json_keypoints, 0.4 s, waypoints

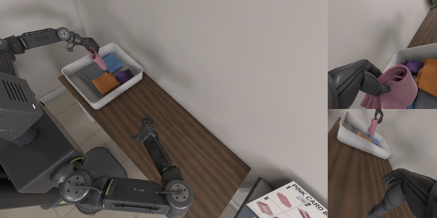R 431 -119 924, 5 5 -100, 66 75 7, 78, tips 12 -6 104, 18 85 105, 3 84 105, -10 85 102, -23 84 88. L 529 452 986, 24 -13 -96, -85 45 -28, 7, tips 14 -25 106, 18 -46 106, 3 -45 105, -11 -39 102, -23 -40 92. Base. Camera 188 -357 1828, 40 24 -89, 70 -70 13
{"right": {"points": [424.8, -125.4, 1043.6, 398.2, -155.6, 920.5, 462.9, -82.7, 927.4], "thumb": [12.2, -5.9, 104.5], "index": [17.6, 84.7, 105.5], "middle": [3.3, 84.0, 105.4], "ring": [-10.4, 84.8, 102.1], "little": [-22.9, 83.6, 88.1]}, "left": {"points": [499.9, 467.9, 1101.7, 517.6, 458.0, 982.6, 540.9, 445.7, 990.3], "thumb": [14.3, -25.4, 105.8], "index": [18.0, -45.6, 106.4], "middle": [3.2, -45.4, 105.3], "ring": [-10.6, -39.3, 101.9], "little": [-23.3, -39.9, 92.1]}, "base": [0.0, 0.0, 0.000]}

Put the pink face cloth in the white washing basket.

{"right": {"points": [424.8, -125.8, 1043.6, 398.4, -155.5, 920.4, 462.7, -83.2, 927.4], "thumb": [12.3, -5.9, 104.5], "index": [17.6, 84.1, 105.5], "middle": [3.3, 84.0, 104.7], "ring": [-10.3, 84.2, 102.0], "little": [-23.1, 84.1, 87.8]}, "left": {"points": [500.4, 472.6, 1092.7, 521.1, 461.5, 974.6, 538.1, 452.5, 980.1], "thumb": [14.8, -46.8, 98.5], "index": [17.0, -34.2, 102.6], "middle": [3.4, -40.5, 102.7], "ring": [-10.3, -37.9, 101.3], "little": [-23.1, -40.0, 91.9]}}
